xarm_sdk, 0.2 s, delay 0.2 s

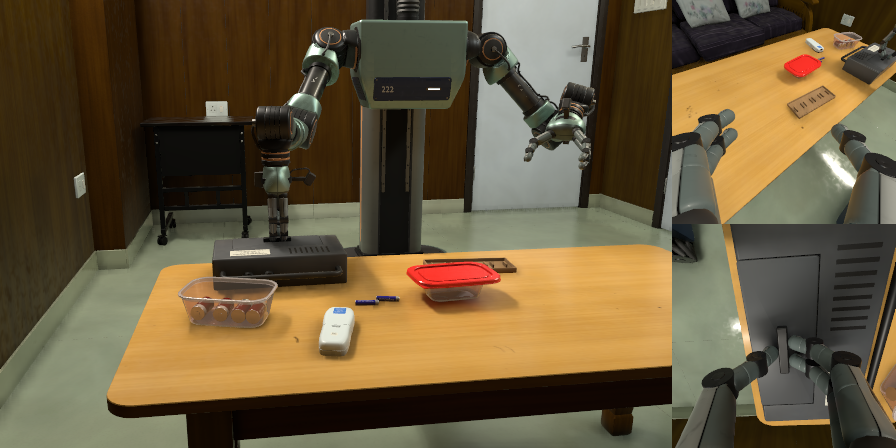R 604 -420 86, 0 0 -100, 100 1 0, 11, tips 0 -15 145, 12 13 147, -12 13 147. L 540 237 224, 63 -53 -56, -64 -77 0, 106, tips 0 62 145, 12 -61 147, -12 -61 147. Base. Camera 1863 -473 420, -96 14 -24, 14 99 0
right.set_servo_cartesian([604.0, -419.8, 86.0, 180.0, -0.1, 90.6])
right.set_gripper_position(73)
right.move_thumb(0.0, -15.0, 145.2)
right.move_index(11.5, 12.9, 146.7)
right.move_middle(-11.5, 13.1, 147.1)
left.set_servo_cartesian([540.4, 237.2, 223.9, -179.9, -55.8, -40.2])
left.set_gripper_position(715)
left.move_thumb(0.0, 62.0, 145.2)
left.move_index(11.5, -61.4, 146.8)
left.move_middle(-11.5, -60.8, 146.9)
base.move(0.0, 0.0, 0.0)

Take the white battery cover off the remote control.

right.set_servo_cartesian([610.5, -407.0, 105.5, 180.1, -0.2, 99.3])
right.set_gripper_position(389)
right.move_thumb(0.0, -40.0, 145.3)
right.move_index(11.5, 38.5, 146.8)
right.move_middle(-11.5, 38.7, 146.1)
left.set_servo_cartesian([540.5, 237.2, 223.6, -180.0, -55.8, -40.1])
left.set_gripper_position(717)
left.move_thumb(0.0, 61.9, 145.3)
left.move_index(11.5, -60.7, 146.1)
left.move_middle(-11.5, -60.8, 147.0)
base.move(0.1, -0.1, 0.0)
